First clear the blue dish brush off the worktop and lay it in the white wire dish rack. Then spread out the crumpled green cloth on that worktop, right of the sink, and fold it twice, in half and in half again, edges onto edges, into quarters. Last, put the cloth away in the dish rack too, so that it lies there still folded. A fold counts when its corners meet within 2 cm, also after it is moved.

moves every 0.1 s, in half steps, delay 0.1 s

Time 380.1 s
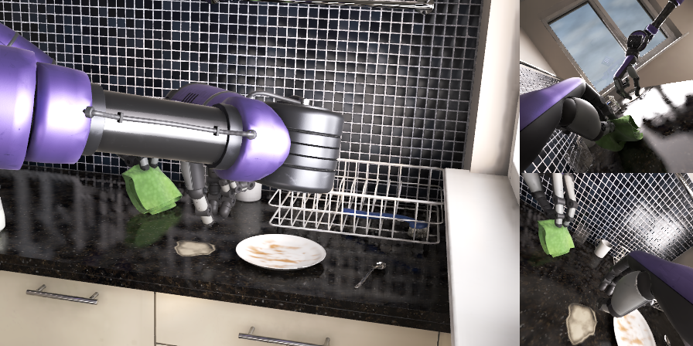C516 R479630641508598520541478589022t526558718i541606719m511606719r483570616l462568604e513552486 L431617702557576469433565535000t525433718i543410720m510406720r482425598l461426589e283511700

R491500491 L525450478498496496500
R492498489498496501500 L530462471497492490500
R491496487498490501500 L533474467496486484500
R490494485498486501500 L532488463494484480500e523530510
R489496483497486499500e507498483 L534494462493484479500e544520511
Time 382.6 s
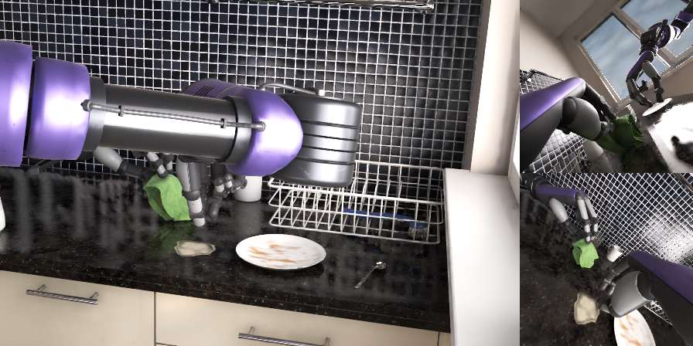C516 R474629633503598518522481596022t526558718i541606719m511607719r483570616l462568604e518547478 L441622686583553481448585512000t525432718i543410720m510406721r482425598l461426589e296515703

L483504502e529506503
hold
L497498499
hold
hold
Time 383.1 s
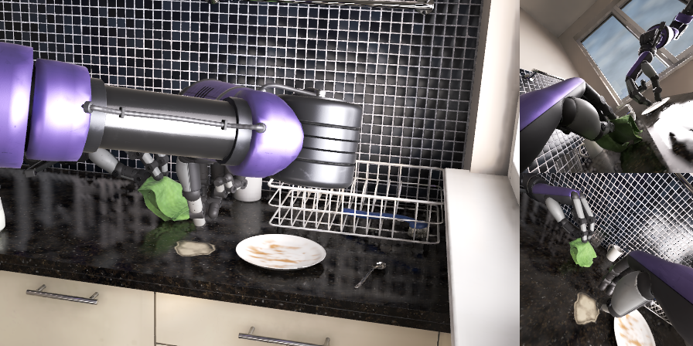C516 R474629633503598518522481596022t526558718i541606719m511607719r483570616l462568604e518547477 L439623686582553481448585512000t525432718i543410720m510406721r482425598l461426589e295515703

hold
hold
L498498501
hold
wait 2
L496488500502500508500
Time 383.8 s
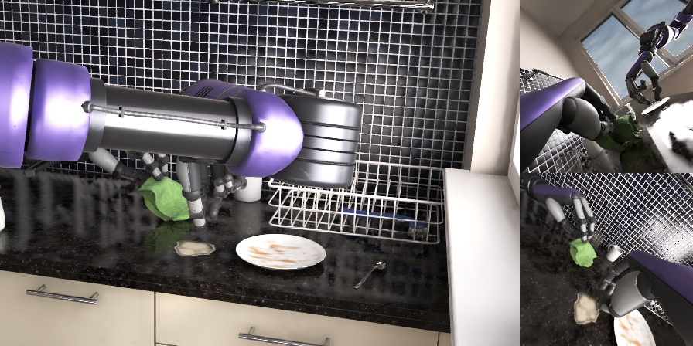C516 R474629633503598518522481596022t526558718i541606719m511607719r483570616l462568604e518547478 L439623686582553481448584512000t525432718i543410720m510406721r482425598l461426589e296515703

L496478500504500516500
L496466500506500520500e494452492
L493468499505500522500e484456490
L494468501505500522500e485458490
L492468502506500524500e492456489
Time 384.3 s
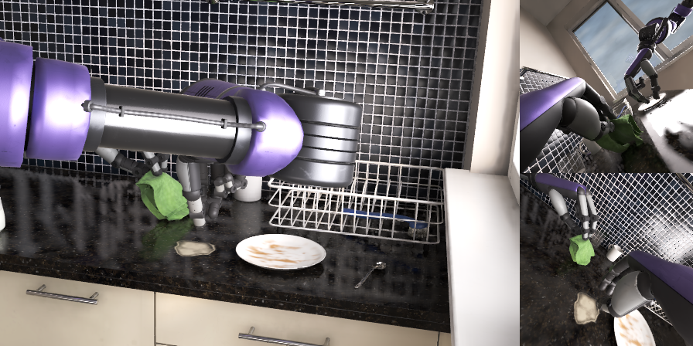C516 R474629633503598518522482596022t526558718i541606719m511607719r483570616l462568604e518547478 L438618686572567483435574514000t525433718i543410720m510406720r482425598l461426589e285503700

L493466499506502524500e501450488
L495462498506502524500e523436488
L496460500509500529500e549406481
L496460500509500534500e570386475
L497462499510500536500e592380468
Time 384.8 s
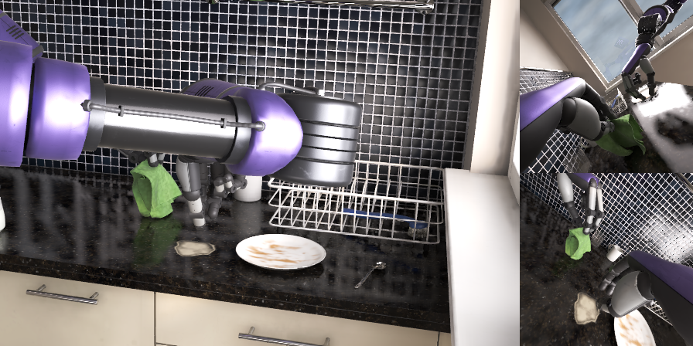C516 R474630634503598518522482596022t526558718i541606719m511607719r483570616l462568604e518547478 L436611687554584488418555518000t525433718i542410720m510407720r482425598l461426589e283483693

L496472497510502536500e613382461
L497482499510502536500e629390457
L497490499509502534500e640402452
L499494498508500532500e647414448
L500500496509500529500e649428445
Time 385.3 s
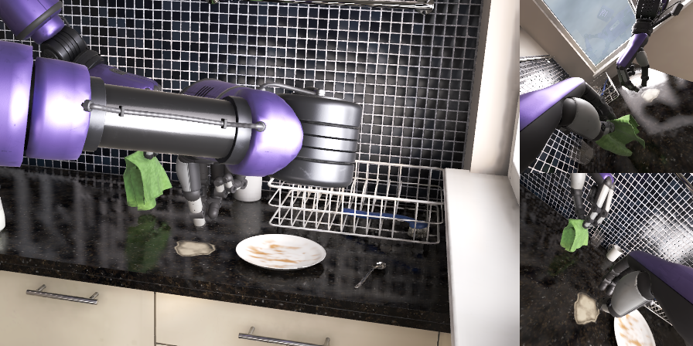C516 R474629633503598518522482596022t526558718i541606719m511607719r483570616l462568604e518547478 L433607688524597494406525521000t525433718i542411719m510407720r482425598l461426589e307454679

L503500496509500525500e628452456
L501504497506500520500e601478472
L502510499504500512500
L502520499503500505500e558520508
L510522497e541534522
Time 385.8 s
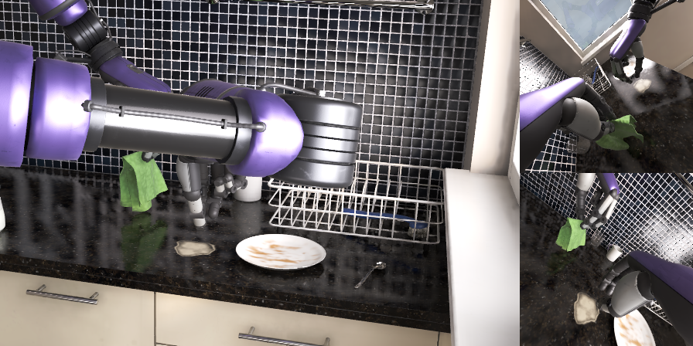C516 R474629633503598518522481596022t526558718i541606719m511607719r483570616l462568604e518547478 L433609688506600498403506522000t525434718i542411719m510408719r482425598l461426589e324446672

L515518494502500499500e534538527
L519514493e527542531
L521510493500500496500e517548536
L521510493499500494500e516550535
L521508496e515548533
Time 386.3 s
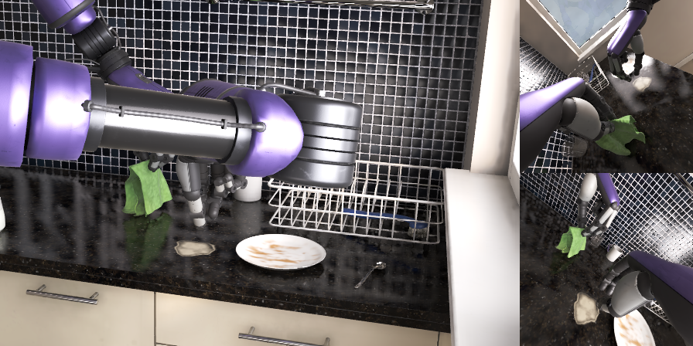C516 R474629633503598519522481596022t526558718i541606719m511606719r483570616l462568604e518547477 L439614686505600498403505522000t525434718i542411719m510408719r482425598l461426589e324453678

L512504496e517538525
L503498496500500496500e520526517
L498496496e522520511
Le527516508
hold
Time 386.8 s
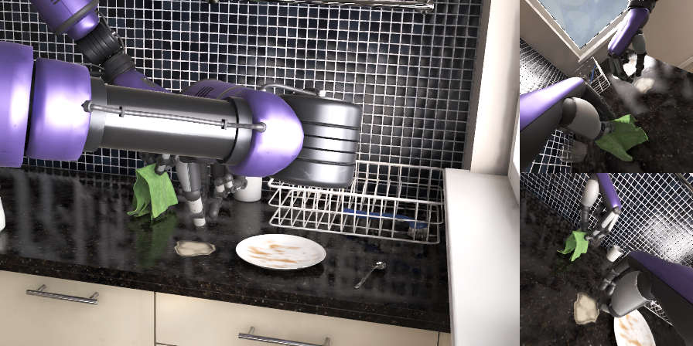C516 R474629633503598518522481596022t526558718i541606719m511607719r483570616l462568604e518547477 L441616686507600498403508522000t525434718i542411719m510408719r482425598l461426589e322456680

hold
hold
hold
hold
hold
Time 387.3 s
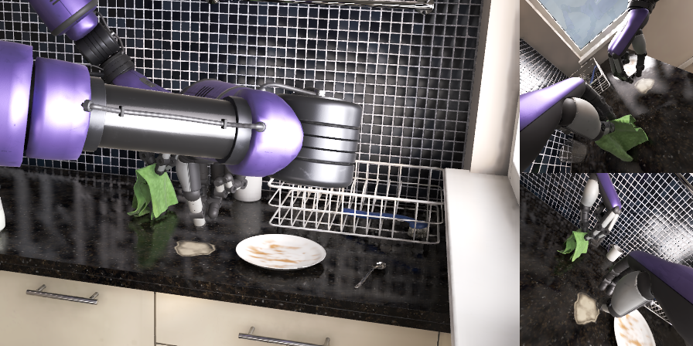C516 R474629633503598518522481596022t526558718i541606719m511607719r483570616l462568604e518547478 L442616686508600498403508522000t525434718i542411719m510408719r482425598l461426589e322456681

hold
hold
hold
hold
hold
